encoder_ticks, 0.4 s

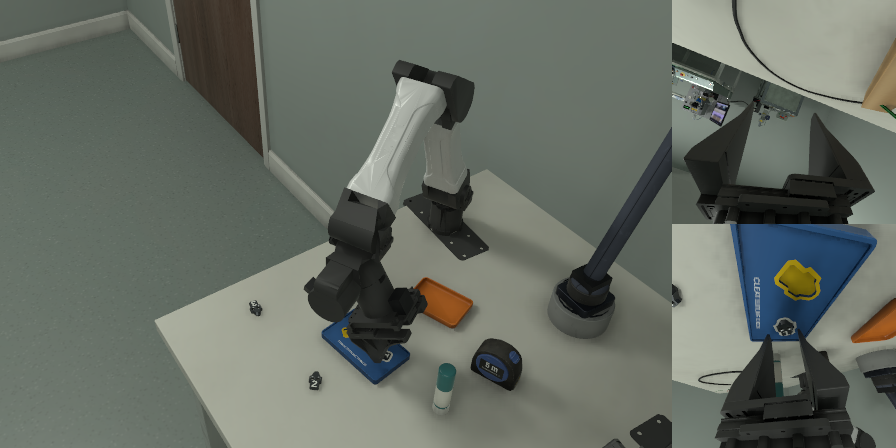R joints 31 21 101 60 62 -93, 341 -86 826, -26 39 -88, -83 -55 0, 35. L joints -16 -50 147 33 72 1, 287 310 919, 79 -9 -61, -5 98 -21, 75. Camera 726 465 1685, -36 -65 -67, -88 48 0
2396,2293,3194,2726,2754,985,35,1867,1475,3723,2420,2871,2059,75

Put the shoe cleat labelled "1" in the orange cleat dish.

2397,2297,3197,2718,2754,985,33,1867,1475,3723,2420,2871,2059,75
